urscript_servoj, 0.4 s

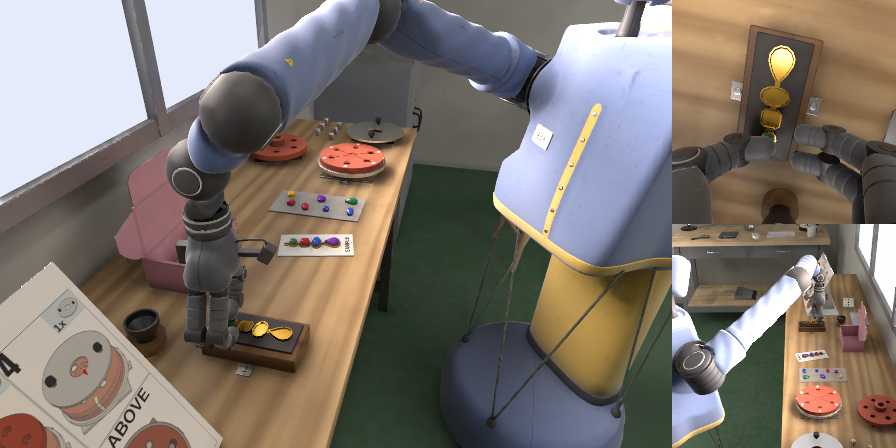R joints 114 -12 -123 53 -74 41 88, 911 203 869, 0 -1 -100, 42 91 -1, 17, tips 0 -20 157, 15 20 160, -15 19 160. Torso joints 468. Base. Camera 912 733 1361, -27 -81 -52, -95 32 0
servoj([1.9839, -0.2094, -2.1425, 0.9177, -1.2941, 0.7107, 1.5369])
rq_move(227)
set_thumb([0.000, -0.020, 0.157])
set_index([0.015, 0.020, 0.160])
set_middle([-0.015, 0.019, 0.160])
set_torso([0.468])
set_base([0.000, 0.000, 0.0000])

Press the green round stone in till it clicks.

servoj([1.9592, -0.2078, -2.1415, 0.9188, -1.2807, 0.6900, 1.5444])
rq_move(225)
set_thumb([0.000, -0.022, 0.160])
set_index([0.015, 0.019, 0.160])
set_base([0.000, 0.000, 0.0004])
